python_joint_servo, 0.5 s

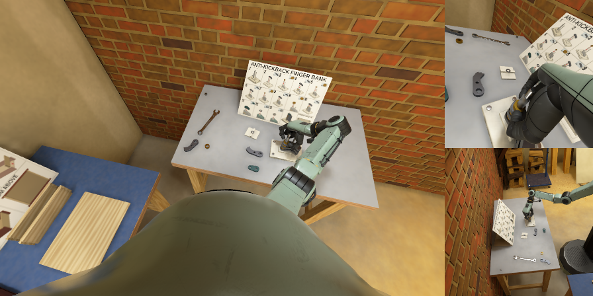R joints 40 41 50 40 -89 -67, 643 -281 927, -10 20 -97, 85 52 2, 16, tips 23 31 129, 23 79 131, 8 53 78, -13 51 70. Torso joints 743. Base. Camera 99 4 1709, 53 3 -85, 5 -100 0
arm.servo_j([0.692, 0.719, 0.865, 0.696, -1.550, -1.169])
arm.gripper.move(0.016)
arm.move_thumb(0.023, 0.031, 0.129)
arm.move_index(0.023, 0.079, 0.131)
arm.move_middle(0.008, 0.053, 0.078)
arm.move_ring(-0.013, 0.051, 0.070)
torso.move(0.743)
base.move(0.000, 0.000, 0.000)

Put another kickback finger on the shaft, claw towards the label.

arm.servo_j([0.679, 0.685, 1.122, 0.694, -1.695, -1.009])
arm.gripper.move(0.040)
arm.move_thumb(0.017, 0.014, 0.142)
arm.move_index(0.019, 0.098, 0.143)
arm.move_middle(0.008, 0.052, 0.090)
arm.move_ring(-0.013, 0.048, 0.079)
